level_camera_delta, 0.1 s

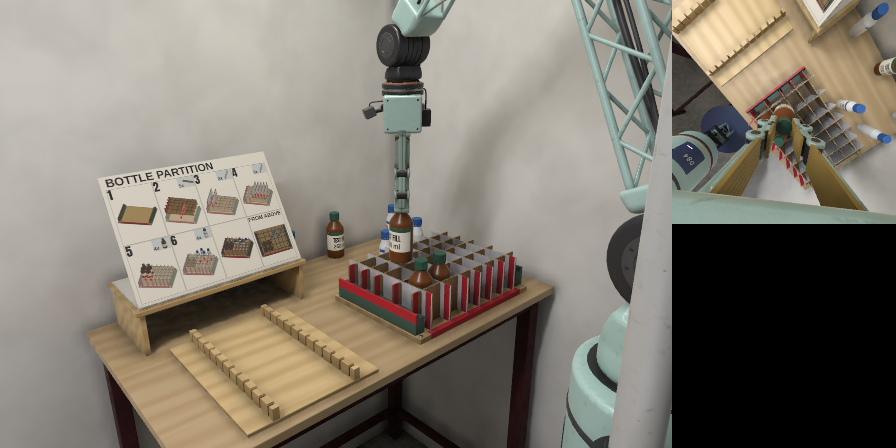R 140 331 1170, 0 100 2, 11 -1 99, 28. Camera 620, -1 31 95, 100 4 0

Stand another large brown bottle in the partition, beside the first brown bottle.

R500522499498500500491
